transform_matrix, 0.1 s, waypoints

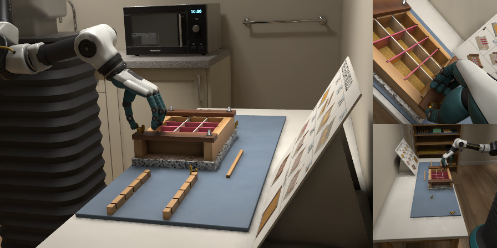R 506 -415 108, 0 0 -100, 97 24 0, 35, tips 9 21 124, 21 71 125, 4 71 126, -12 71 122, -27 73 110. Base. Camera 913 -1487 387, -26 93 -24, 96 26 -4
matrix: -0.237 0.971 0.003 0.506 0.971 0.237 0.000 -0.415 -0.001 0.003 -1.000 0.108; gripper: 0.035; thumb: 0.009 0.021 0.124; index: 0.021 0.071 0.125; middle: 0.004 0.071 0.126; ring: -0.012 0.071 0.122; little: -0.027 0.073 0.110
base: 0.000 0.000 0.000

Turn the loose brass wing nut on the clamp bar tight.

matrix: -0.215 0.977 0.003 0.513 0.977 0.215 0.000 -0.409 0.000 0.003 -1.000 0.109; gripper: 0.036; thumb: 0.015 0.020 0.125; index: 0.021 0.071 0.126; middle: 0.004 0.070 0.125
